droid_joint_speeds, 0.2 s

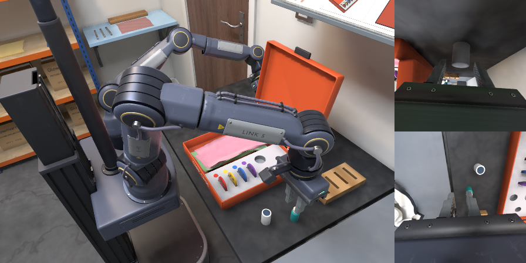R joints 62 10 29 89 -22 72 -29, 351 -508 150, 0 0 -100, 0 100 0, 23. L joints -7 68 10 48 17 61 -88, 647 -62 51, 0 -71 -71, 100 0 0, 56. Torso joints 422. Base. Camera 28 -776 725, 26 71 -65, 90 -43 -10

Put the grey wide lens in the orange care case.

[0.00, -0.01, 0.00, -0.01, 0.00, 0.01, 0.00, 0.79, 0.00, 0.08, 0.01, -0.01, 0.00, -0.07, -0.03, 0.50, 0.000, 0.000, 0.000, 0.00]
